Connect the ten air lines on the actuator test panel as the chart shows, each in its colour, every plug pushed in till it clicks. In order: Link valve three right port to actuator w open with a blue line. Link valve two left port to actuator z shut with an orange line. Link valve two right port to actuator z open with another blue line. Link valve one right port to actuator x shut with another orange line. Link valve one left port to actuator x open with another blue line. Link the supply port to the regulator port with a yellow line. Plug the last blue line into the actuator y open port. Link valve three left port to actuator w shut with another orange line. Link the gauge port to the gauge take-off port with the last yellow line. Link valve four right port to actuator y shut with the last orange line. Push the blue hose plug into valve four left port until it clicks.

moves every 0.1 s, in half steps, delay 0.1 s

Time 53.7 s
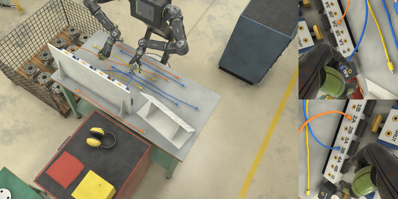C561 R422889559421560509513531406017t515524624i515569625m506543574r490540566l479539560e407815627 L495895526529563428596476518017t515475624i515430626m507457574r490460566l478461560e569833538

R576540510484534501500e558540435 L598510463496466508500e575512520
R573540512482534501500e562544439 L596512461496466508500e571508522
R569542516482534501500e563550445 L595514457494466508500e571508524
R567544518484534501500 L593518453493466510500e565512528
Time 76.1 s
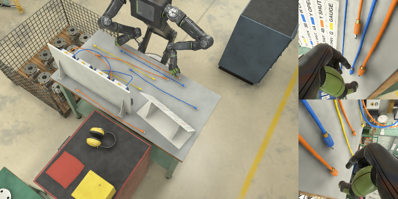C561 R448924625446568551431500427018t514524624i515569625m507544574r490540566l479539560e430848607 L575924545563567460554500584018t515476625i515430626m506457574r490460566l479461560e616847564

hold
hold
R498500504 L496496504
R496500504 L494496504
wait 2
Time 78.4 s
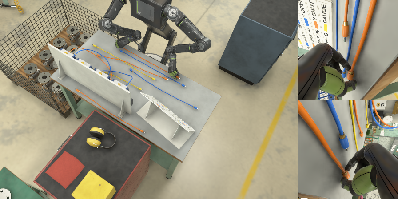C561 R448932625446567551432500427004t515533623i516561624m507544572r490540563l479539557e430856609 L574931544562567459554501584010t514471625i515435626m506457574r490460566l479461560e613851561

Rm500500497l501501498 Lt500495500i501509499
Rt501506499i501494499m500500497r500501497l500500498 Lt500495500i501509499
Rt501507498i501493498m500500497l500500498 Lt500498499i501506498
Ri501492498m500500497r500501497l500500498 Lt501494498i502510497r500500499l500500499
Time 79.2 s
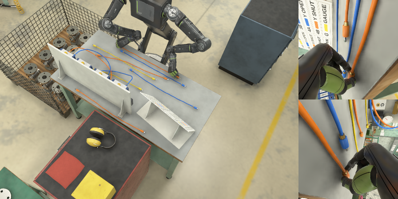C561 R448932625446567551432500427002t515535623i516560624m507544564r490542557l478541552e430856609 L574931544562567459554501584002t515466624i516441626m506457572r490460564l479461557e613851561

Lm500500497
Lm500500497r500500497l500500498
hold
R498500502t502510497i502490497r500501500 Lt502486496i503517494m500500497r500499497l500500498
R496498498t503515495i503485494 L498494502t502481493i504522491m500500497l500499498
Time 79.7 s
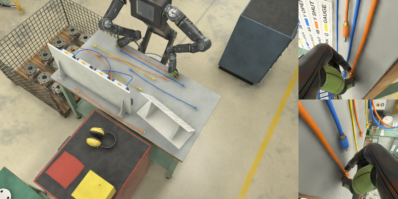C561 R448932625446567550432500427003t514534623i516560624m506545563r490542556l478541551e430856609 L574931544562567459554501584002t515466624i516441626m506456568r490460560l479460554e613851561

R492496492500498500500t503516495i503484494 L494486498t502480493i504523491m500500497r500499498
R487488477500492500500 L485464487t502482494i503520493m500499497r500499498l500499499
R480480463502486500500t501510497i501490497 L473444478t502488496i501513495l500499499
R471470450504480498500t500505499i500495499m500501499 L460428472t502490497i500511496r500499499
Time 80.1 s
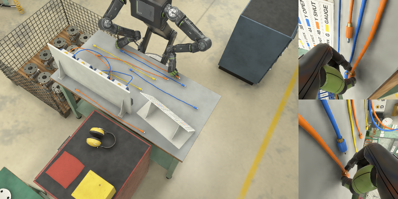C561 R447931622444567549434500425002t515535623i517559624m506545563r490543556l478541551e430853608 L573928542562567459554500584002t514466624i517442626m506456564r490459557l478459552e614850562

R465466442506472498500 L448418467r499498499
R463462440506468498500i501493498 L436414468t502489497e475484475
R463460440506466496500t501509497i501491497e473432511 L427416472500502498500e460488464
R461458440506466496500t502511496i502489496e452450529 L421422476500508498500e454490461
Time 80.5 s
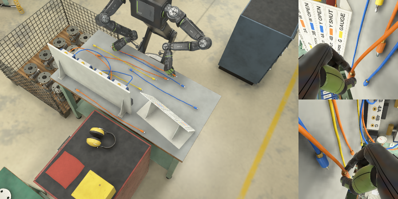C561 R440924609437566541449504414004t515534624i516560625m506546562r490543556l478541551e426840608 L562912535562567460554500584003t515467624i516442626m506455563r490457556l478458551e612846559

R459456442504466498500t502513496i502487496e437468547 L417428479500514498500
R461454444504466498500t501514495i502485494e443464547 L415434483500522496500
R461452444504466498500t501516494i502484493e460444540 L415440485502530494500
R465450444504466498500e464440542 L417448487504536494500t502488496i502512496
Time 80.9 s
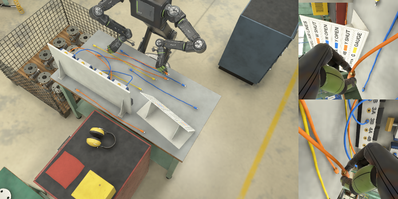C561 R431915595429566527472509404003t515535623i516560625m506546562r490543556l478541551e415830616 L544897530559566454563498578003t515467624i516442626m506455563r490457556l478458551e601843551

R467446444506466498500t502517494i503483494e459456552 L414452489504538494500
R469446446506466498500e452474561 L412460493504538494500t502486496i502514496
R469444444504466496500e454484566 L408464493504540494500t502484495i503516494
R473444444504468496500e461482560 L406468495504540494500t502482494i503518493
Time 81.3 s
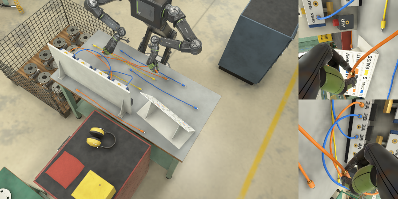C561 R424904582425565511497514401002t515535623i516559625m506546562r490543556l478541551e406820626 L525887526548565442581492558003t515467624i516442626m506455563r490457556l478458551e593839545

R477442445506466498500 L406474495504540494500t502481493i504520492
R485440443506466498500 L406482497504538496500t503478492i504521491
R489440441506466498500 L406490497504538496500
R495442442506466498500 L406498497504538494500i500522490
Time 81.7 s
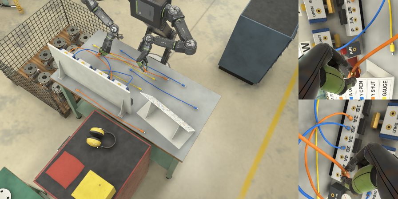C561 R420892568426567496522518404002t515535623i516559625m506546562r490543556l478541551e401814636 L504882524533566432594486532002t515466624i520442627m506455563r490457556l478458551e583836541

R501444442504466496500 L406506499504538494500t504480493
R507444440504466496500 L406514499504540496500
R511446439506468498500 L410524499504540496500e450502493
R520450437506468498500 L414534497504538494500t506479493i500521491e446504495
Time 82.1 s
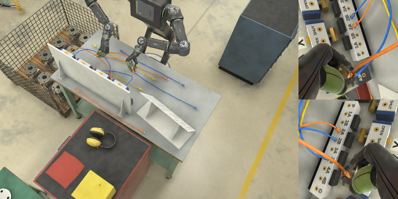C561 R420880554430569480545521413002t515535623i516559625m506546562r490543556l478541551e402806639 L483883522516567427598481504002t514466624i520443626m506455563r490457556l478458551e571836539

R526452435506466498500 L416542495504540494500e444510497
R532460436506466498500 L420552495504540494500e448518499
R536470436506466496500 L426558496504538496500i504520492e450522501
R540476434504466496500 L432562492504538496500e450516503
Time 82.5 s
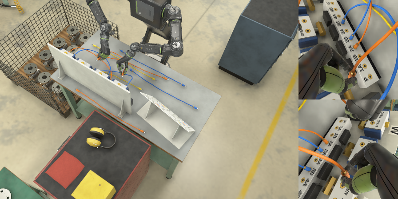C561 R425871540437571467565525428002t515535623i516559625m506546562r490543556l478541551e408801634 L464892521498569428594477475003t518467625i516443626m506455563r490457556l478458551e559837538

R541494440504468498500 L441570489506538494500
R539508452504472498500 L451566487504532494500t502479492i498522490
R532518464502480498500 L463556488502524498500
R519516479500488500500 L478536493502514500500t505479492i497523490
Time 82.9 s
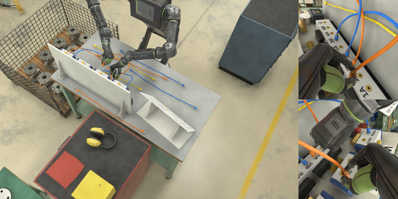C561 R434869526448573457580525446002t515535623i516559625m506546562r490543556l478541551e412805625 L449906518482572433583474451002t516466624i523443627m506455563r490457556l478458551e548840539

R512510493t501513496i502485495 L490520497500506500500
R506502500500498500500t501511496i502487495e506502492 Lt506482493i500519492
Rt500505499i501493498l500501499e504500496 Lt504488496i499513495
Lt502490497i498511496
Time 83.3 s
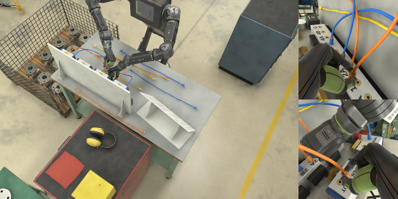C561 R438872523450574454583526451003t515535623i516559625m506546562r490543556l478541551e414808622 L446912517478572434580474445002t518466625i519442627m506455563r490457556l478458551e544843540

hold
Rt501508498i501492498 Lt499489497
Rt501508498i501494498 L500498502i501510497
Rt501506498i501496499
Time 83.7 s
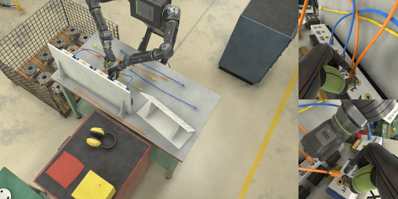C561 R437872522450574454583525451000t515539623i517554623m506546562r490543556l478542550e414808622 L446912517478572434580474445003t519467625i516442626m506455563r490457556l478458551e544843540

Rt500497502i499504502m500498509r500497507l501497507
Rt500498502i499502502m500498512r500497510l501497509
Rt500499502
Rt500503501i500497501
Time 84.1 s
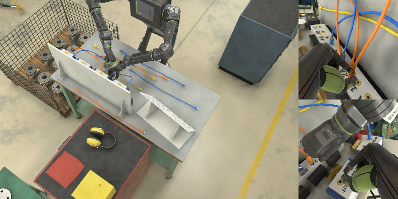C561 R437872523450574454583525451000t515539624i516556625m506543569r490540562l479539556e414808622 L446912517478572434580474445003t518466625i516442626m506455563r490457556l478458551e544843540

Rt500505500i501496500
Rt500503500i501495500
Rt501510497i502490497m500500499r500500499l500500499
Rt501510496i502490496m500500497r500500497l501500497 Lt499490497i502511496
